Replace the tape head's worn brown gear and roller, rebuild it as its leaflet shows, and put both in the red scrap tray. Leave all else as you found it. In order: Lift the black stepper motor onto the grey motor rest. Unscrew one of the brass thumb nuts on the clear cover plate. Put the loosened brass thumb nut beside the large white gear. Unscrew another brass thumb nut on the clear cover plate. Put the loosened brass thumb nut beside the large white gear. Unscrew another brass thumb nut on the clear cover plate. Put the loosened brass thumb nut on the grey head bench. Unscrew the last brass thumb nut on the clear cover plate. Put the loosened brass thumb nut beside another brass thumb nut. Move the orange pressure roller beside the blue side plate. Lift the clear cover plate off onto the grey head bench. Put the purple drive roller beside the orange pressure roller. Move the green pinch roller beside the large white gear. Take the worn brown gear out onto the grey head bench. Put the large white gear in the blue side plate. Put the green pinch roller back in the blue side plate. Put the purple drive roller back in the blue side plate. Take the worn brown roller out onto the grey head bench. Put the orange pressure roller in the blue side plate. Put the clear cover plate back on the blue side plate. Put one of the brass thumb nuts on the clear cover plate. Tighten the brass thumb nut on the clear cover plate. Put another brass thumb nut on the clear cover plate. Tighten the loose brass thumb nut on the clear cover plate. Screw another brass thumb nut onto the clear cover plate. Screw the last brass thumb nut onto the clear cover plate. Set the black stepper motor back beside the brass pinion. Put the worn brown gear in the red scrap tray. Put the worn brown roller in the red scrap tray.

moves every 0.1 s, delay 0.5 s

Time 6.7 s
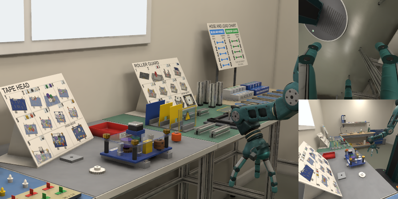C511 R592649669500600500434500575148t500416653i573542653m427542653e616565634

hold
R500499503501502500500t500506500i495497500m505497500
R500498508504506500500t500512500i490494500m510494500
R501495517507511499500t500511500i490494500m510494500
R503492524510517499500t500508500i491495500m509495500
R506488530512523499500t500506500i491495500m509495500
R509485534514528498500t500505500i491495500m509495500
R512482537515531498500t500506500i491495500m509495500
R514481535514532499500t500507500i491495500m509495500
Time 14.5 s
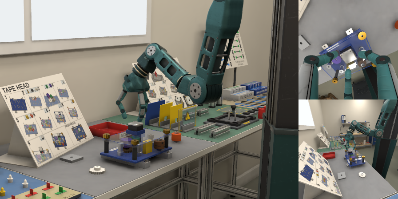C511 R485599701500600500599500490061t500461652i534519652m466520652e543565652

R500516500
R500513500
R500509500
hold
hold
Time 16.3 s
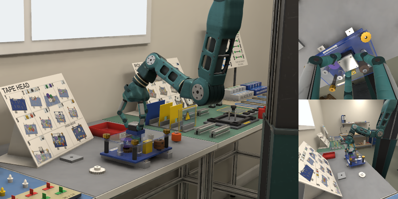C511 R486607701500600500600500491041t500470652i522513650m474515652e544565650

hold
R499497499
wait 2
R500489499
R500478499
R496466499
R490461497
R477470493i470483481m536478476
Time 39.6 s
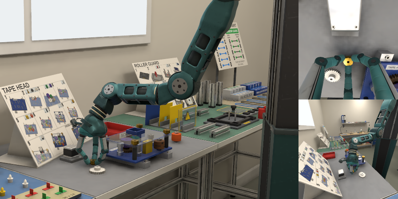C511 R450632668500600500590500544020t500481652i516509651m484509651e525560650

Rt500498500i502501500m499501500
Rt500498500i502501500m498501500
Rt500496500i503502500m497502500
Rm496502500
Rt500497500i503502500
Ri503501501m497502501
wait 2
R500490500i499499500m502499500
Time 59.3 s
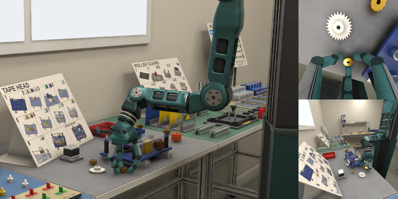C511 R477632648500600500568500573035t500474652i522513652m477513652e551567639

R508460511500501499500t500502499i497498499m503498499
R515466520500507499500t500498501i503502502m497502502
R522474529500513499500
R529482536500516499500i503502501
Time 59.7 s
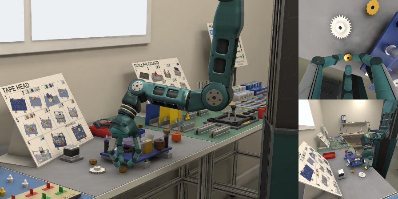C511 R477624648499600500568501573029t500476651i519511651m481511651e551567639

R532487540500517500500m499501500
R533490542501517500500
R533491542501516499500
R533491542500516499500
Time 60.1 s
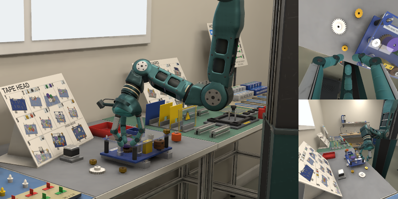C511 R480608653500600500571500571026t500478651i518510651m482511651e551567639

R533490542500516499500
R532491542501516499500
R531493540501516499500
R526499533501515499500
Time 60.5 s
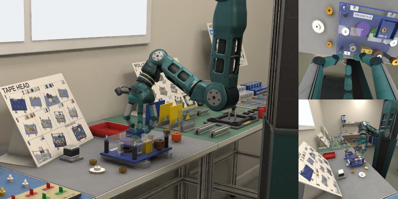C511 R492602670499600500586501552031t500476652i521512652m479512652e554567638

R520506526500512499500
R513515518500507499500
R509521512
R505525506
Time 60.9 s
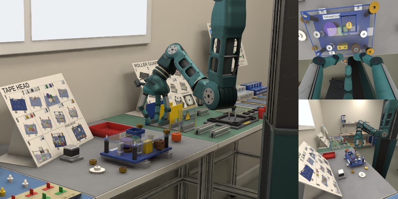C511 R505598687499600500595501531032t500476652i521512652m479512652e553567641

R502524503
R501519501
R500513500
R500506500
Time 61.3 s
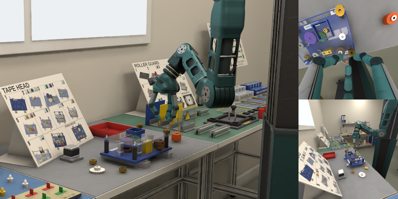C511 R513600699500600499599501514032t500476652i521512652m479512652e552566645

hold
hold
hold
R507500491
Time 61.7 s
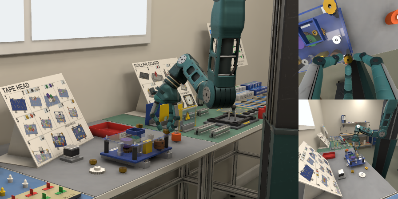C511 R515609701500600499599500514032t500476652i521512652m479512652e553567643

R512500483
R508500485
R498500493
R490500502
R485500508
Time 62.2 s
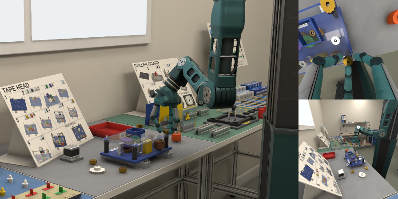C511 R515611701500600500599500514032t500476652i521512652m479512652e553567643

R478500507
R475500503i496498499
R484500506i493496498
R496500512i492495498
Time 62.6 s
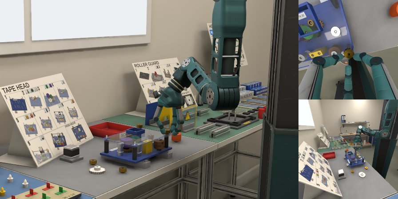C511 R517611696500600500599500514032t500476652i521512652m479512652e555567638

R508499514i497498499
R516499512i501500500
R517500516
R513500521501500500500
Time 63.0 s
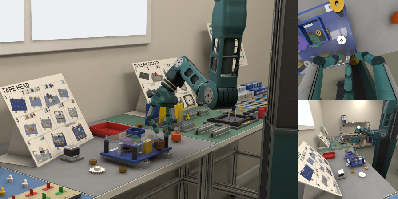C511 R510611698500600500599500514036t500476652i527515654m479512652e553567641

R512500512m507496498
R512500498m508495498
R508500485
R503499480m501500500
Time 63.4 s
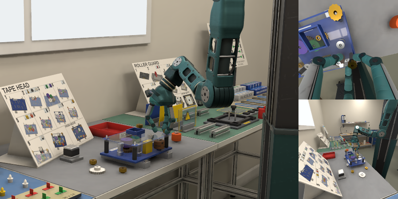C511 R511611702500600499599500514034t500476652i520511652m475514653e552566645

R505499478m499501500
R510501478
R504501483t500507498
R492500490t500509497
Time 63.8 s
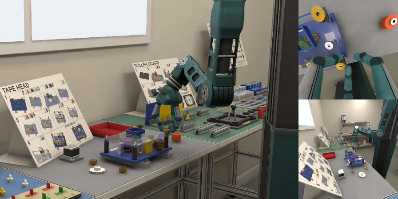C511 R517611707500600500599500514032t500476652i521512652m479512652e552566647

R484500500
R482500508t500501500
R479500507t500498501
R476500502i496498499
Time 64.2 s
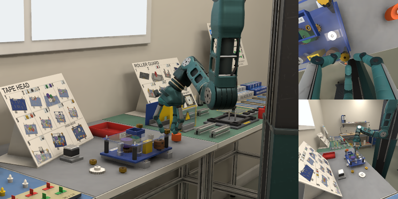C511 R519610699500600500599500514036t500469654i521512652m480512652e555567639

R484500505i494496498
R496500512i492496498
R509499514i497498499
R516499512i500500501
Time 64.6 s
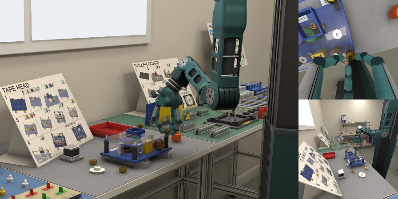C511 R515610698500600500599500514033t500478652i525514653m479512652e554567639

R516500517i501501500
R513500521
R513500512i501500500m507496498
R512500498m509495498
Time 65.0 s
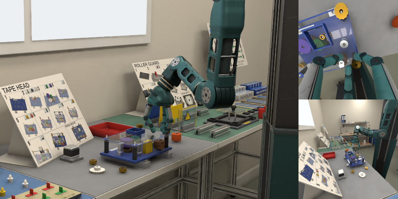C511 R509610700501600500599499514031t500476652i521512652m479512652e552566644

R508500485m504498499
R503499480m501500500
R505500478m499501500
R510501477t500504499
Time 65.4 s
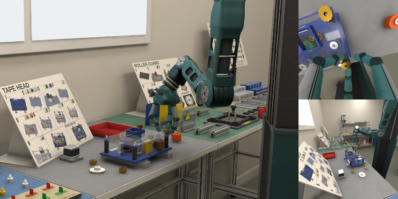C511 R514610706500600500599500514036t500476652i521512652m473516654e552566648

R504501482t500507498
R492500490t500509497
R484500501
R482500508t500500501
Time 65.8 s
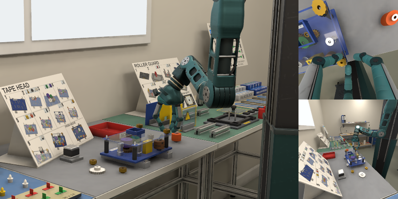C511 R517610704499600501599500514033t500472654i521512652m480511652e553567643

R478500507t500498501
R476500501i496498499
R483500497i494496498
Ri492496498
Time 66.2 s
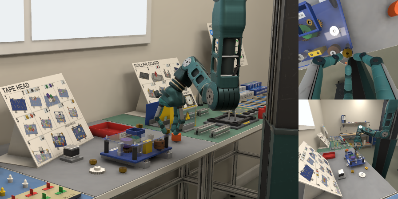C511 R518610696500600500599500514031t500476652i521512652m479512652e555567637

Ri494497498
hold
R501500501
R502500508i496497498
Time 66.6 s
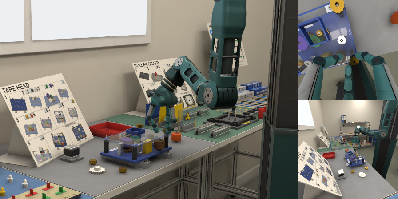C511 R510610698500600500599499514036t500476653i526515654m479512652e553567641

R504500514
R510499514i499499500
R515500512i502501501
R516500516i503502501
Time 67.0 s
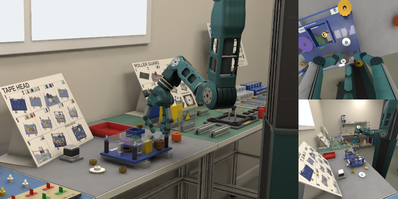C511 R508610698500600500599500514032t500476653i522513653m479512652e553567642

R513500521
R512499512m507496499
R512499499m508495498
R508500485m504498499
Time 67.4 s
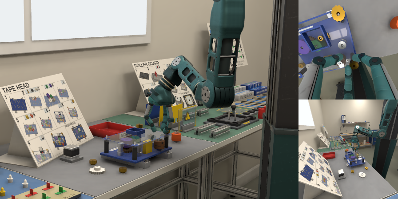C511 R510610702500600499599500514030t500476653i518510651m478513653e552566645

R503500480m500500499
R505500478m499501500
R510501477
R504501482t500507498
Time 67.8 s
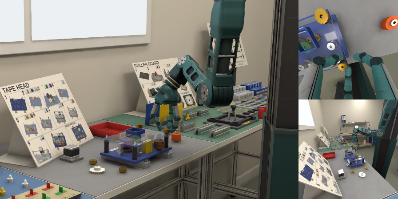C511 R516610707500600500599500514034t500476653i521512652m477514653e552566648

R492500490t500509497
R484500501
R482500508t500500501
R478500507t500498501
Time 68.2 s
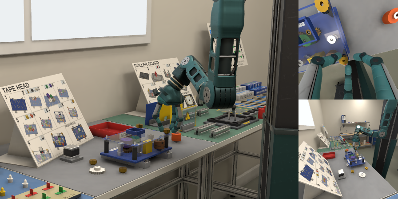C511 R518610701499600501599500514035t500470654i521512652m480512652e554567641

R476500502
R484500505i494496499
R497500512i493496498
R509499514i497498499
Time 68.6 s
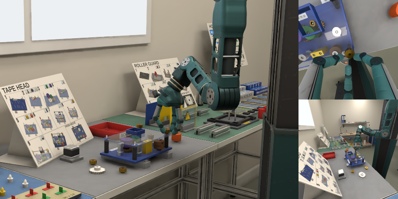C511 R517610696500600500599500514031t500478651i521512652m479512652e555567638

R516499512i499500500
R516500516i501501500
R513500521
R512500512m507496498
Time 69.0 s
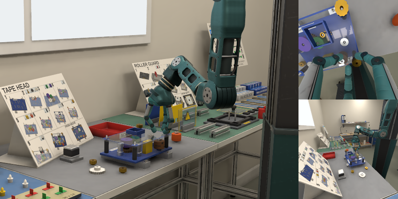C511 R509610699501600500599499514033t500476653i523513653m479512652e553567643

R512500498m509495498
R508500485m504497499
R503499480m501500500
R506499478m499501500
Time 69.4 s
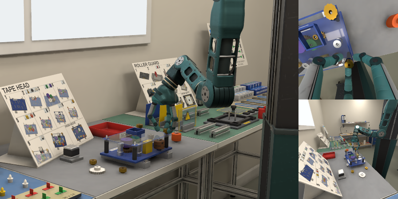C511 R513610704500600500599500514036t500476653i520512652m473515654e552566646

R510501478
R504501482t500507498
R492500490t500509497
R485500501
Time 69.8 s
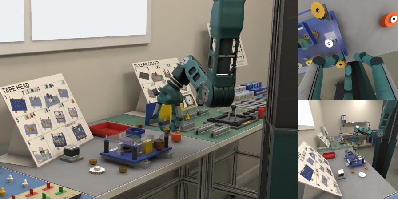C511 R518610705500600500599500514031t500476653i521512652m480511652e553566645

R482500508t500501500
R478500507t500498501
R476500502i497498500
R484500505i494496499
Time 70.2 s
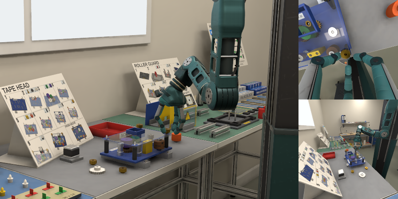C511 R519610697500600500599500514033t500473653i521512652m480512652e555567638

R496500512i493496498
R509500514i497498499
R516499512i499500500
R517499516i501500500
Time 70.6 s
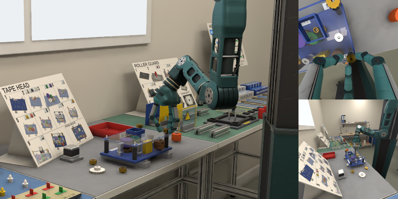C511 R513610698500600500599500514035t500477652i526515653m479512652e554567641

R513500521
R512500512m507496498
R512500497m507496498
R507500484m503498499
